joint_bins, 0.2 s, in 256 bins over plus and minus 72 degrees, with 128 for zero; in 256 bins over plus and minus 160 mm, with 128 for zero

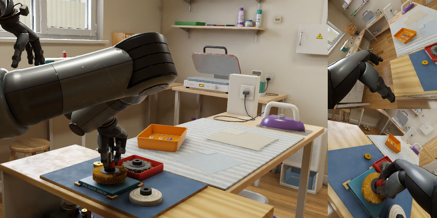R joints 100 84 -114 125 53 -47 80, 580 -226 925, -1 0 -100, 100 -1 -1, 20, tips 17 28 123, 25 65 124, 6 65 124, -14 43 56. L joints 90 51 -50 99 69 -98 62, 616 74 1193, 0 0 -100, -100 0 0, 96, tips 17 13 122, 29 -106 123, 6 -107 125, -18 -107 121. Torso joints 591. Camera -351 -669 1291, 94 29 -19, 30 -95 4

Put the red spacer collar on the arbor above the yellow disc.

128 128 128 128 128 128 128 60 128 125 128 128 131 128 128 130 128 128 128 128 128 128 128 128 128 128 128 255 128 128 128 128 128 128 128 128 128 128 128 128 128
